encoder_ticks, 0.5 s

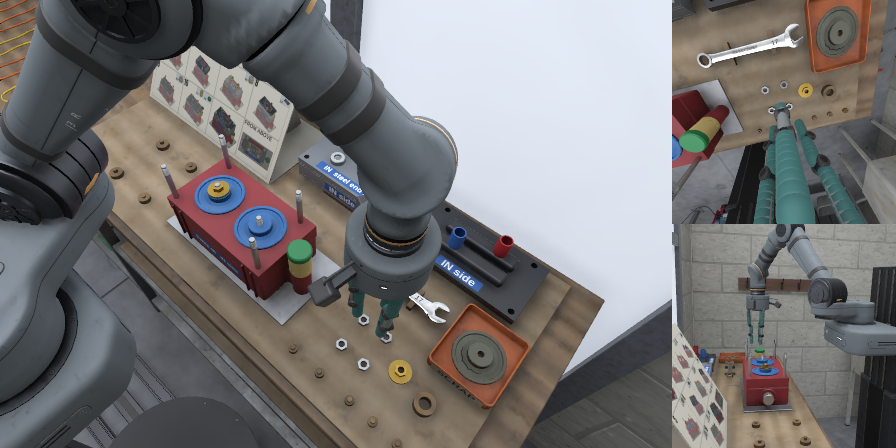R joints -28 86 35 102 -13 50 -100, 397 -247 991, 0 0 -100, 47 -88 0, 34. Torso joints 838. Base. Camera 155 -365 1560, 46 37 -81, 65 -76 2
1735,3024,2441,3212,1897,2622,914,34,838,0,0,2048

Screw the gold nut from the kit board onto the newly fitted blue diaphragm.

1820,2991,2603,3121,1923,2529,899,29,838,0,0,2048
